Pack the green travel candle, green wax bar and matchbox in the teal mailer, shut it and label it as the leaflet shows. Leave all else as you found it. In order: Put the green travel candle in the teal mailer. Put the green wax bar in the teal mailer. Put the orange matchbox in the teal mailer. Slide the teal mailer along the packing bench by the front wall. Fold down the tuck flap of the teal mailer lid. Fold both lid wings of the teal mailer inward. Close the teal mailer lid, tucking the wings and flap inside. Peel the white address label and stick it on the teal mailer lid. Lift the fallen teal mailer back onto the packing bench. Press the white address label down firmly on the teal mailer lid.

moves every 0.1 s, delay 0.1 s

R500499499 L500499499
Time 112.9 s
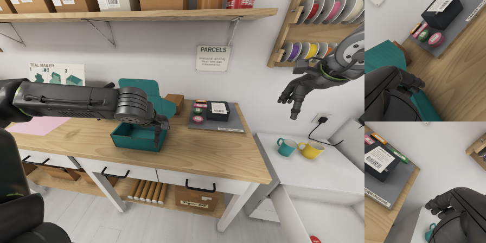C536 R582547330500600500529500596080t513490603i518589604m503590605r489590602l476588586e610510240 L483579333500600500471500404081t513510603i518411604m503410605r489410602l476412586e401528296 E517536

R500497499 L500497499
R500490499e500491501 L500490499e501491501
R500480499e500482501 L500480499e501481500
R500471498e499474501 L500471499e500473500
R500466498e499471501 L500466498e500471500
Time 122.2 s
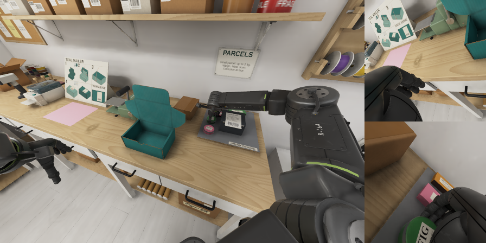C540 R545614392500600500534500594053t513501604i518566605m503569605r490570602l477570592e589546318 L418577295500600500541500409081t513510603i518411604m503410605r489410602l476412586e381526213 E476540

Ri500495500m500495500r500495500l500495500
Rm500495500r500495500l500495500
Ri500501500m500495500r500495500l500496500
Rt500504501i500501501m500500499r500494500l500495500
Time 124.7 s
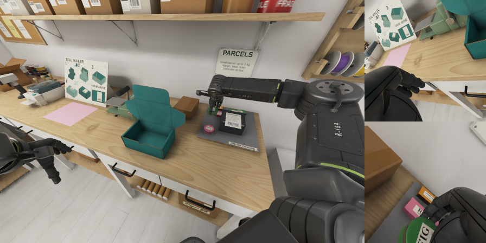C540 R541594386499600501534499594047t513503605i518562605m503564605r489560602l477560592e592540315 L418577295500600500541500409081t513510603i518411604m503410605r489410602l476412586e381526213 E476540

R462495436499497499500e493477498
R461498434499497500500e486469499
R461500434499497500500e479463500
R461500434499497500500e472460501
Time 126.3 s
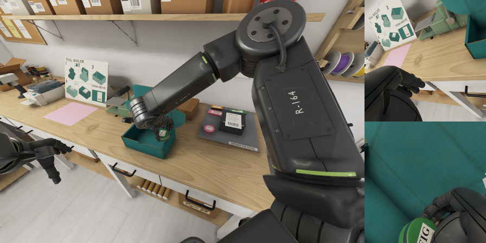C540 R478592340501600500523500597047t512503604i518562605m503564605r490560602l477560592e538510315 L418578295500600500541500409081t513510603i518411604m503410605r489410602l476412586e381526213 E476540

R434501525501498501500
R440501522
R453501517
R467501512
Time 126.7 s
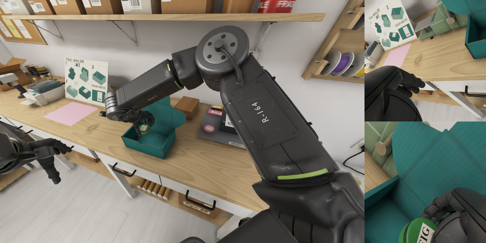C540 R457592348501600500522500598047t512503604i518562605m503564605r490560602l477560592e521518315 L418578295500600500541500409081t513510603i518411604m503410605r489410602l476412586e382526213 E476540

R482501507501499501500
R492500504
hold
R500499500
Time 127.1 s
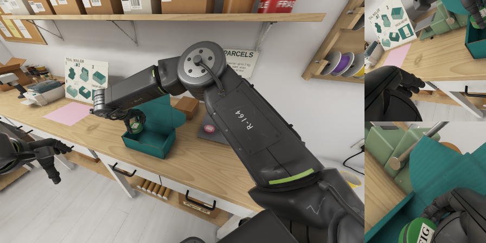C540 R448593351501600500521500598047t512503604i518562605m503564605r490560602l477560592e514523314 L418578295500600500541500409081t513510603i518411604m503410605r489410602l476412586e382526213 E476540

R501499499500500501500
R501499499
R501501501
R501512507
R502525513
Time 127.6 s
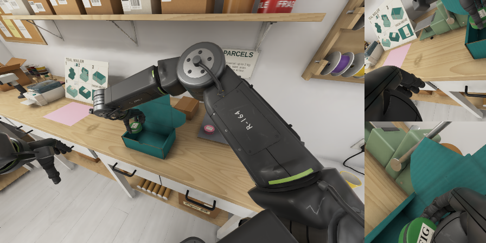C540 R448593351500600500521500598047t512503604i518562605m503564605r490560602l477560592e514523314 L418578295500600500541500409081t513510603i518411604m503410605r489410602l476412586e382526213 E476540

R502542514e494532511
R503551511e495536511
R503549506e494534509
R502540502t502519499r500497499e496532508
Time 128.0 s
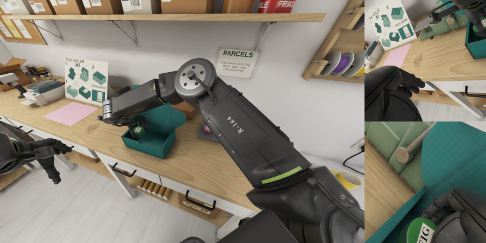C540 R448605356500600500521500598047t512503604i518562605m503564605r490560602l477560592e513530317 L418578295500600500541500409081t513510603i518411604m503410605r489410602l476412586e382526213 E476540

R502529500e498525506
R502521499e500522506
R502513499
Rt500515500i499493499m501495499r500499500
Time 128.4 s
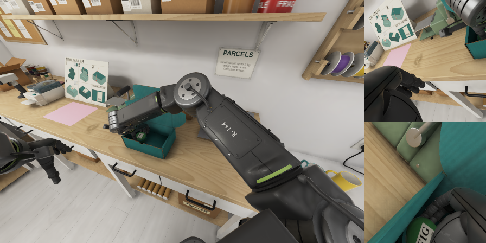C540 R448615356500600500521500598047t514503604i518562605m503564605r489559602l477560592e512539319 L418577295500600500541500409081t513510603i518411604m503410605r489410602l476412586e382526213 E476540

R501503499t500505500i500498500m500498500
Rt500499500i500501500m500501500r500501500l500501500
Rt500499500i500501500m500501500r500501500l500502500
Rt500498500i500502500m500502500r500502500l500503500
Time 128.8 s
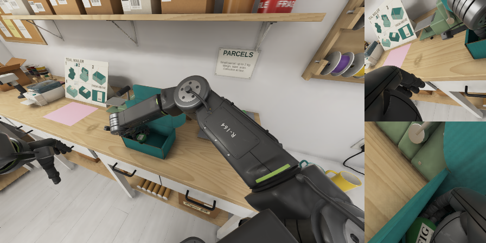C540 R448617356500600500521500598050t514501604i518563606m503565605r489560602l477560592e512541319 L418578295500600500541500409081t513510603i518411604m503410605r489410602l476412586e382526213 E476540

Rt500498500i500502500m500503500r500503500l500503500
R502499500t500495500i500507500m500507500r500508500l500507500
Rt499495500i500514500m500512500r500516500l500514499
Rt499499500i500512500l500515498
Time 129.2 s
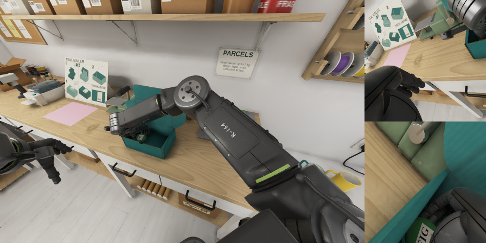C540 R448616356500600500521500598059t514497604i518568606m503570605r489566602l477566592e512541319 L418578295500600500541500409081t513510603i518411604m503410605r489410602l476412586e382526213 E476540

Rt499503501r500510500
Rt500505501
Rt500503500
hold
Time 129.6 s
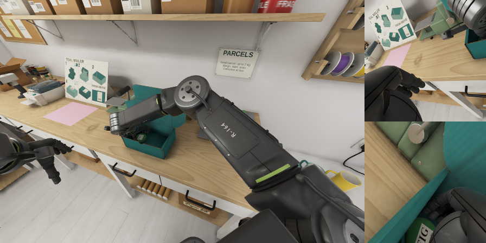C540 R448616356500600500521500598067t513499605i518578606m503578605r489578602l477579590e512541319 L418578295500600500541500409081t513510603i518411604m503410605r489410602l476412586e382526213 E476540

hold
hold
Rt500501500
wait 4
R502499499
hold
hold
hold
R502483499
R502466499
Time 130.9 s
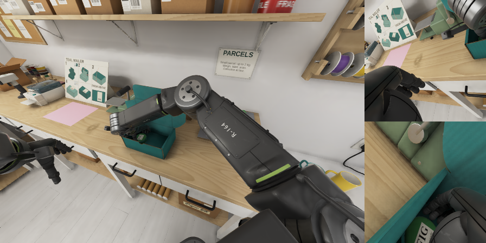C540 R449616356500600500521500598065t513500604i518578606m503578605r489579602l477579590e512541319 L418578295500600500541500409081t513510603i518411604m503410605r489410602l476412586e382526213 E476540

R501447496
R502438491t500503500i500498500m500497500r500498500l500498501e509463492
R514442484500499500500t500504500i500499500m500499500e516453490
R530452478t500510501i500496501m500497500e527448490
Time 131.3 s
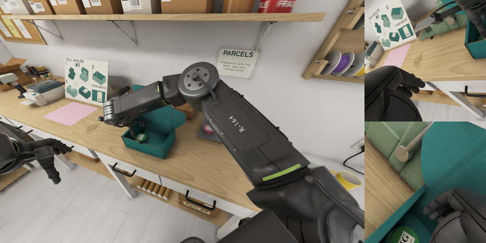C540 R449601355500600501521499598063t513502604i518577606m503577605r489578602l477578590e515533319 L418577295500600500541500409081t513510603i518411604m503410605r489410602l476412586e382526213 E476540

R548470473t500502500i500499500m500499500e541452494
R561484471499499499500t499498500e550461498
R568494470499499499500e552465495
R570498470499498499500e551466491
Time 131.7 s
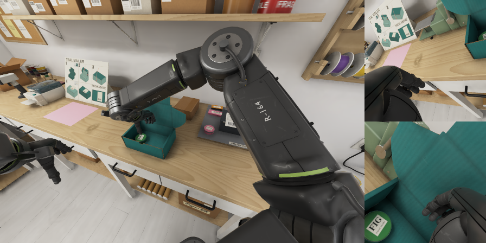C540 R460592348499600501520499598057t513506605i518575606m503576605r489577602l477577591e525518317 L418578295500600500541500409081t513510603i518411604m503410605r489410602l476412586e382526213 E476540

R570500470t500499500e552470489
R571500470e555477490
R572501474499499499500e559485491
R573500479e565491491
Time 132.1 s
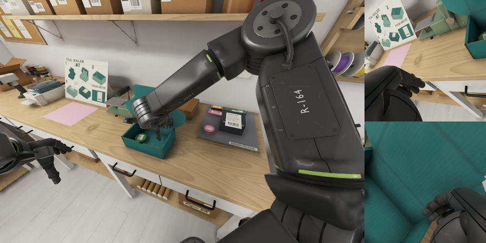C540 R484591338499600501518499598060t512503605i518576606m503576605r489577602l477577591e542507314 L418577295500600500541500409081t513510603i518411604m503410605r489410602l476412586e381526213 E476540

R574501489499499499500e573503494
R574501500499499499500
R571501513499498499500
R568501525e583533488
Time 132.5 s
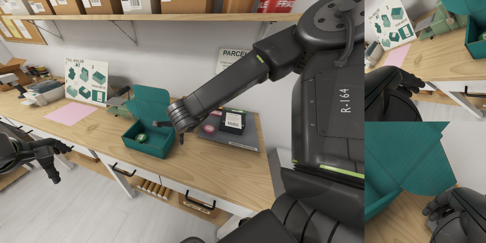C540 R506591336500600501516499599060t512503605i518576606m503576605r489577602l477577591e564506311 L418577295500600500541500409081t513510603i518411604m503410605r489410602l476412586e381526213 E476540

R563501535499498500500e580547488
R559501543e573556488
R557501548e563558486
R556502550500499499500e552559486
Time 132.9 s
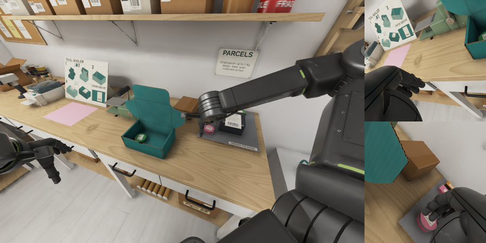C540 R525591347499600500514500599060t512503605i518576606m503576605r489577602l477577591e589519307 L418577295500600500541500409081t513510603i518411604m503410605r489410602l476412586e381526213 E476540

R556501551e542558486
R556501551e533554487
R557501551501499499500e524546488
R557501551e517536490
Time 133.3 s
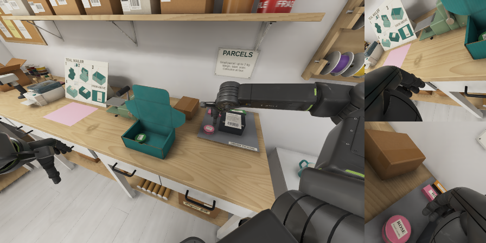C540 R541591363499600499513501599060t512503605i518576606m503576605r489577602l477577591e604537303 L418577295500600500541500409081t513510603i518411604m503410605r489410602l476412586e381526213 E476540

R557501551e511526493
R557500551e505516497
R556500551501499499500e500510502
R556500551
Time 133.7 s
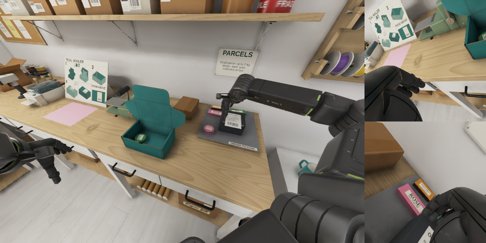C540 R558591379500600499512501599060t512503605i518576606m503576605r489577602l477577591e608546300 L418577295500600500541500409081t513510603i518411604m503410605r489410602l476412586e381526213 E476540

R555500551
R554500550501499499500
R549499546
R542499539
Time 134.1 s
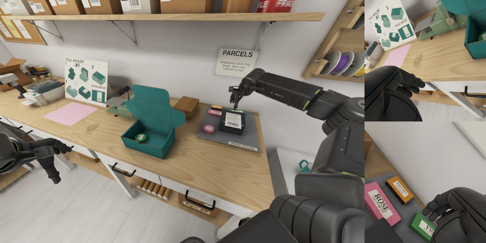C540 R575591395500600499510501599060t512503605i518576606m503576605r489577602l477577591e606546303 L418577295500600500541500409081t513510603i518411604m503410605r489410602l476412586e381526213 E476540

R533499530
R525499522502500500500
R519499517
R516499514
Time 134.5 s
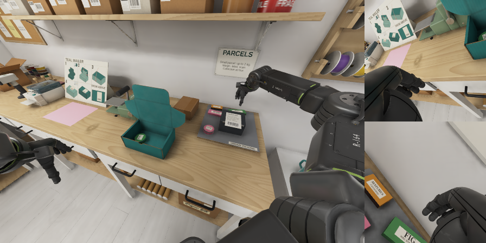C540 R584591404500600499509501600060t512503605i518576606m503576605r489577602l477577591e602545308 L418577295500600500541500409081t513510603i518411604m503410605r489410602l476412586e381526213 E476540

R511499510
hold
hold
hold
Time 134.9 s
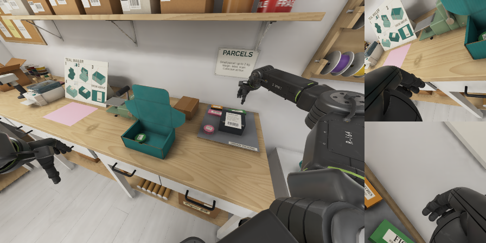C540 R588591408499600500509500600060t512503605i518576606m503576605r489577602l477577591e599545310 L418577295500600500541500409081t513510603i518411604m503410605r489410602l476412586e381526213 E476540

hold
hold
hold
R499499498
R498499498
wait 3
